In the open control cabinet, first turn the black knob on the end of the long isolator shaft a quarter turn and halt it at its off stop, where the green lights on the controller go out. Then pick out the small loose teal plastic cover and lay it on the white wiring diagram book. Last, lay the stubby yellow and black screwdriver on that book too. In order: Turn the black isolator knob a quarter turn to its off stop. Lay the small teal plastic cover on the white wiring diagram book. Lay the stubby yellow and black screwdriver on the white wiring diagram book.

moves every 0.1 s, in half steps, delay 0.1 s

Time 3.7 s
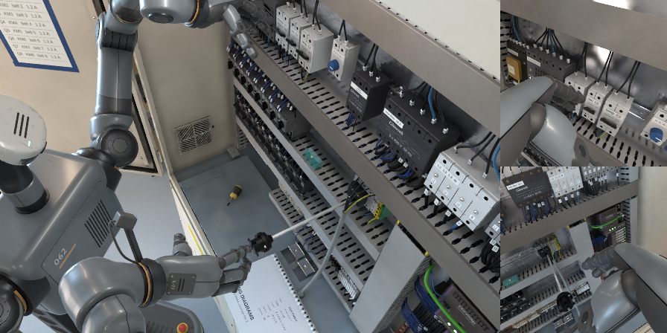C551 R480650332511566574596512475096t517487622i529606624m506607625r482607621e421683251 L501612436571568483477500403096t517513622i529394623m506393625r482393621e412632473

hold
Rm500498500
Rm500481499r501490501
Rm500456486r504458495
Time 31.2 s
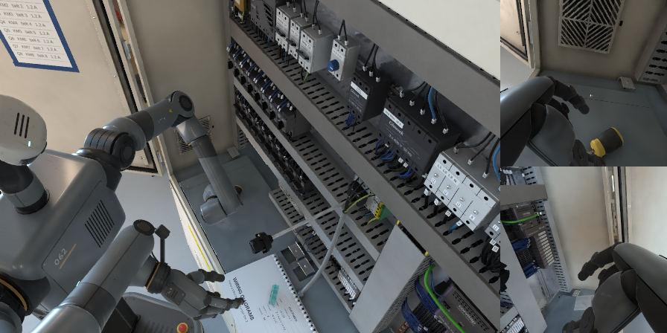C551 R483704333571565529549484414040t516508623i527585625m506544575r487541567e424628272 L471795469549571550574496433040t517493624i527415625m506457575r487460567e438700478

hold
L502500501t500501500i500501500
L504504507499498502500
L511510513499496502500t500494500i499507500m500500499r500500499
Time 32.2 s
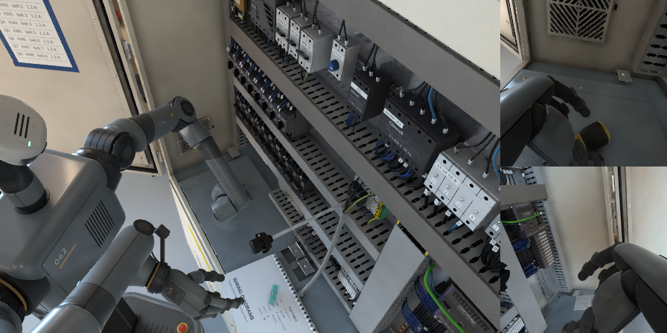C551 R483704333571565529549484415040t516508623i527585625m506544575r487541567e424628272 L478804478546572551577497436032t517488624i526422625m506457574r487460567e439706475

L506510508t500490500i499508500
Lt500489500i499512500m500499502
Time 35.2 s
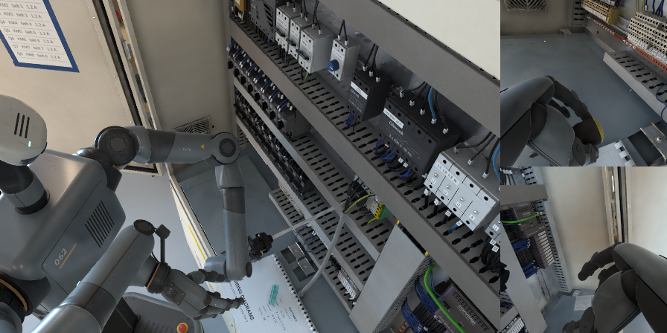C551 R483704333571565529549484414040t516508623i527585625m506544575r487541567e424628272 L498796402567573511525491403017t515477623i525432625m506455563r486458556e476703432

L500512419508534500500e516502413
L498524446506526500500e508506430
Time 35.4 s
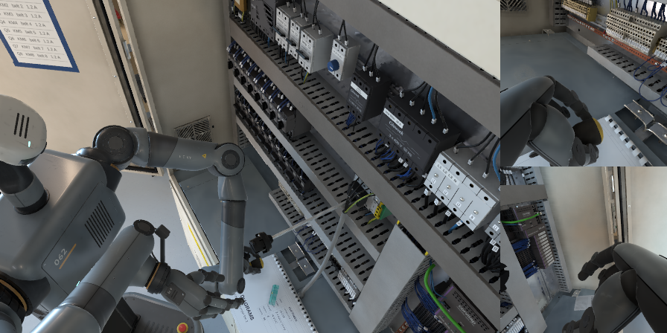C551 R483704333571565529549484414040t516508623i527585625m506544575r487541567e424628272 L498797395568573506514494401017t515477623i525432625m506455563r486458556e477702427

L498530468504516499500e498514452
L500530485t507475493i498526490
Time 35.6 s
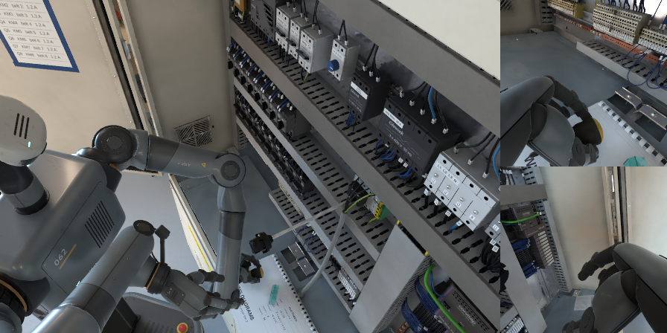C551 R483704333571565529549484414040t516508623i527585625m506544575r487541567e424628272 L498801389569572501505497400017t515477623i525432625m506455563r486458556e478704417

L499524496500502500500
L499512498
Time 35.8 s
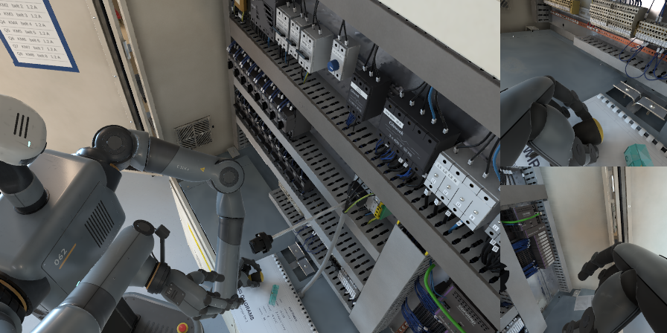C551 R483704333571565529549484414040t516508623i527585625m506544575r487541567e424628272 L498804388569572501504497400017t516477623i525432625m506455563r486458556e477706416

L498504499
hold
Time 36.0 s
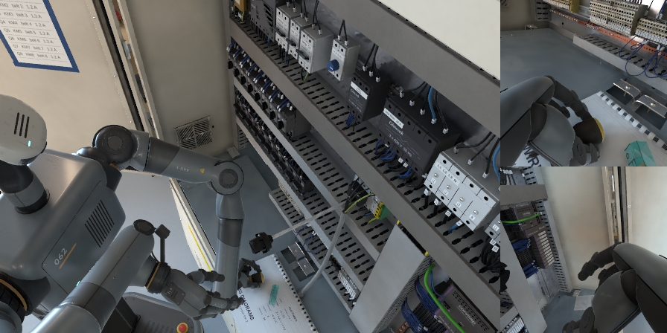C551 R483704333571565529549484414040t516508623i527585625m506544575r487541567e424628272 L498804388569572501504497400017t516477623i525432625m506455563r486458556e477706415

hold
Lt503487497i499514496
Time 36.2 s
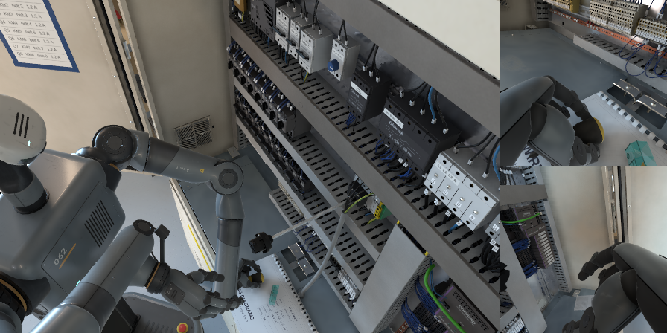C551 R483704333571565529549484414040t516508623i527585625m506544575r487541567e424628272 L498804388569572501504497400017t517477623i525432625m506455563r486458556e477706415

Lt499500500i500501500
Lt500501500i500499500
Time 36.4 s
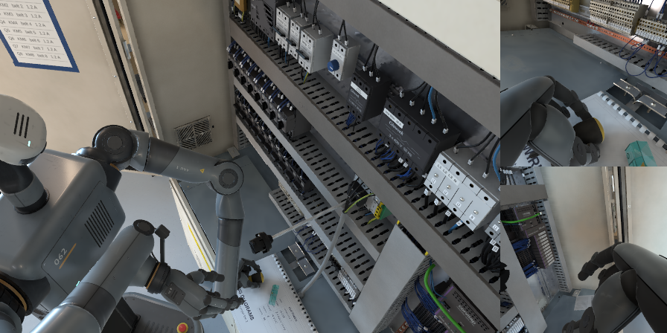C551 R483704333571565529549484415040t516508623i527585625m506544575r487541567e424628272 L498804388569572501504497400018t517477623i525431625m506455563r486458556e477706415

Lt500502500i500499500
Lt500502500i500499500
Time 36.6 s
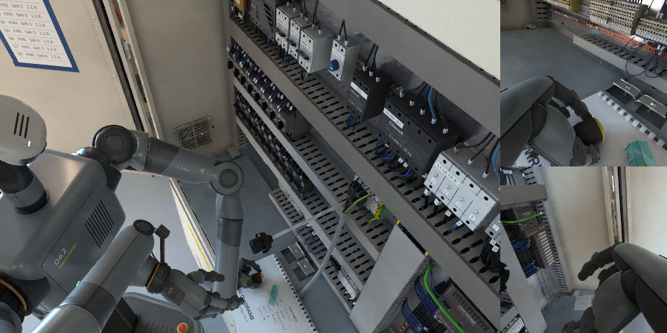C551 R483704333571565529549484415040t516508623i527585625m506544575r487541567e424628272 L498804388569572501504497400021t517479623i526429625m506455563r486458556e477706416

Lt500502500i500498500
Lt500505500i501494500m500501504r500501504
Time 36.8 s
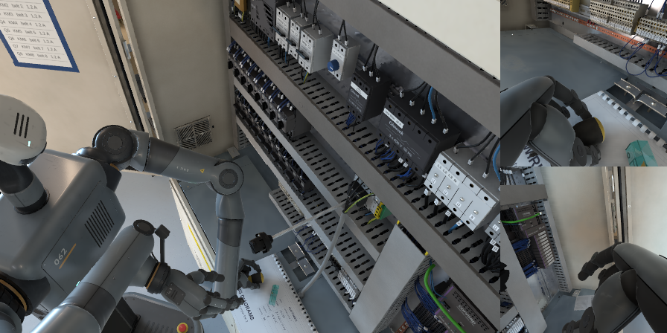C551 R483704333571565529549484414040t516508623i527585625m506544575r487541567e424628272 L498804388569572501504497400022t517480623i526429625m506455563r486458556e477706415

Lt500504500m500502507r500502506
Lt500502500m500501508r500502508
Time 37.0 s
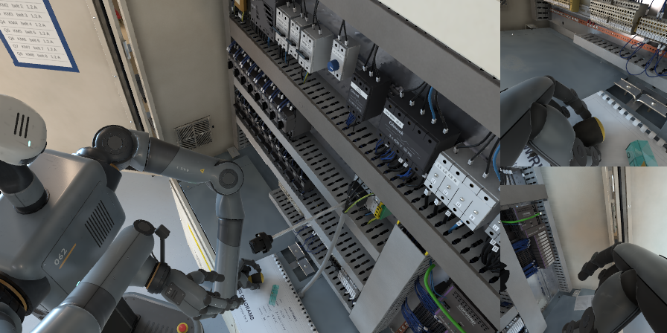C551 R483704333571565529549484414040t516508623i527585625m506544575r487541567e424628272 L498804388569572501504497400027t517483623i526425625m506456566r487459560e477706415

Li500499500m500500507
L496490501t500503500i500497500m500500505r500500504
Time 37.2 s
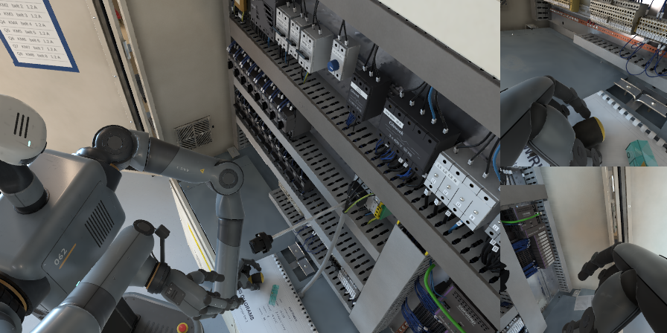C551 R483704333571565529549484414040t516508623i527585625m506544575r487541567e424628272 L498804388569573501504497400027t516484623i526423625m506456571r487460564e477706416

L491474502m500500504
L482456499t500505500i500496500m500500503r500500502e514468502
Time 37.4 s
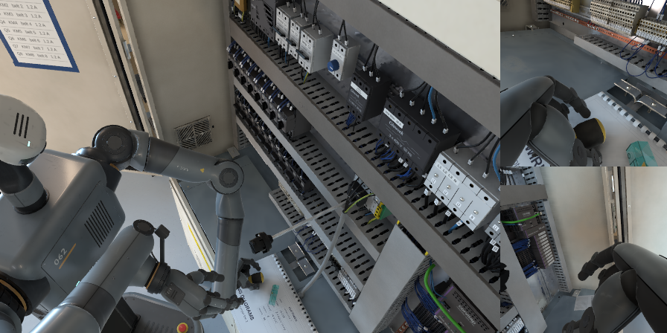C551 R483704333571565529549484414040t516508623i527585625m506544575r487541567e424628272 L497803388569573501504497400029t516485623i526422625m506457573r487460565e477706416

L469440498t500505500i500496500m500500501e520452493
L457426497i500496500e518450492
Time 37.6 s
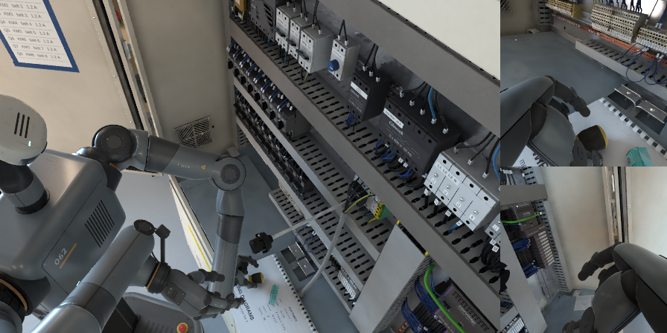C551 R483704333571565529549484415040t516508623i527585625m506544575r487541567e424628272 L494795388569573500504496400034t516488623i527419625m506457575r487460567e480700416

L448420495t500504500i500496500e519442484
L446424492i500497500e515444473
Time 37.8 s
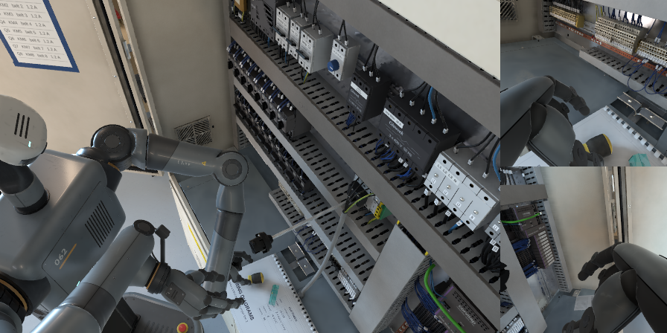C551 R483704333571565529549484414040t516508623i527585625m506544575r487541567e424628272 L488787387569573500504496400037t516490623i527417625m506457575r487460567e482693415

L452434494502500501500e512448470
L462448496e507460473
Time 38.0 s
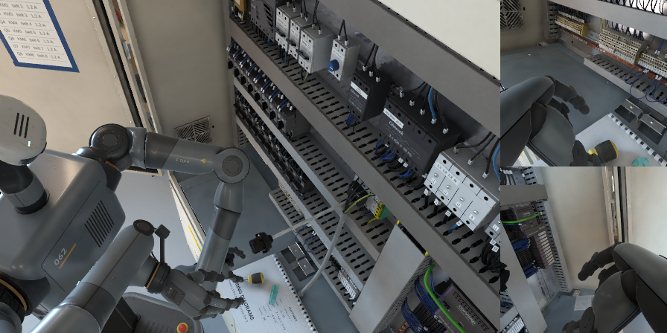C551 R483704333571565529549484414040t516508623i527585625m506544575r487541567e424628272 L483779386569573500504496400039t516492623i527416625m506457575r487460567e483688411

L474464497e505468474
L486478498e502476478
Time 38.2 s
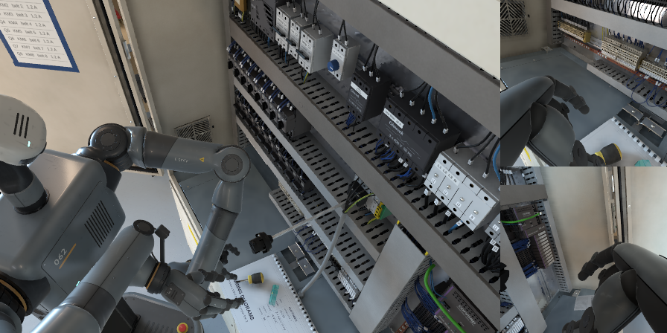C551 R483704333571565529549484414040t516508623i527585625m506544575r487541567e424628272 L480775386569573500504497400039t516492623i527415625m506457575r487460567e484684409

hold
hold
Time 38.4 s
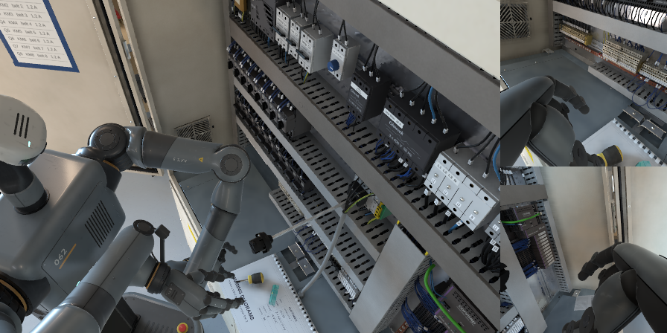C551 R483704333571565529549484414040t516508623i527585625m506544575r487541567e424627272 L479774386569573500504497400039t516492623i527415625m506457575r487460567e484682407

hold
hold
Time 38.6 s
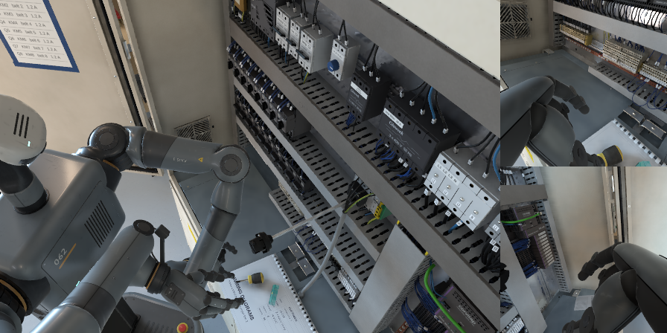C551 R483704333571565529549484414040t516508623i527585625m506544575r487541567e424628272 L479774386569573500504497400039t516492623i527415625m506457575r487460567e484682407

hold
hold
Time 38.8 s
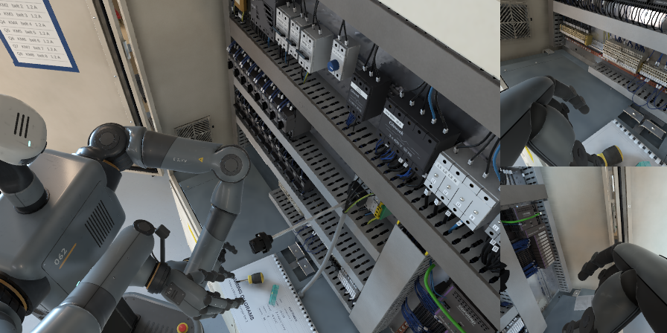C551 R483704333571565529549484414040t516508623i527585625m506544575r487541567e424628272 L479774386569573500504497400039t516492623i527415625m506457575r487460567e484682407

hold
hold
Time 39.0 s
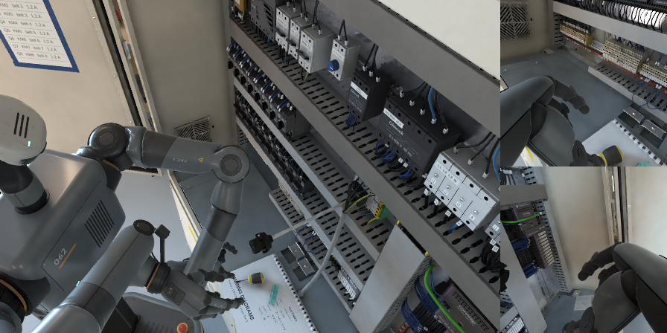C551 R483704333571565529549484414040t516508623i527585625m506544575r487541567e424628272 L479774386569573500504497400039t516492623i527415625m506457575r487460567e484682407

hold
hold
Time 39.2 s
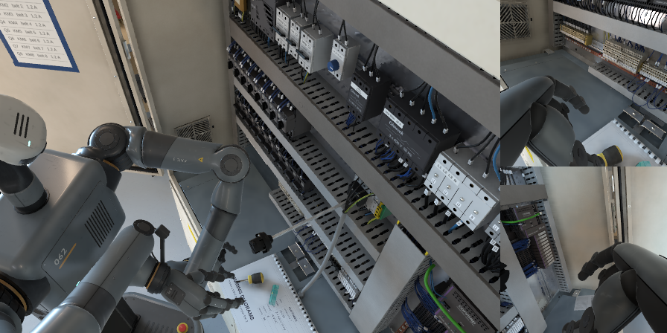C551 R483704333571565529549484414040t516508623i527585625m506544575r487541567e424628272 L479774386569573500504497400039t516492623i527415625m506457575r487460567e484682407

done
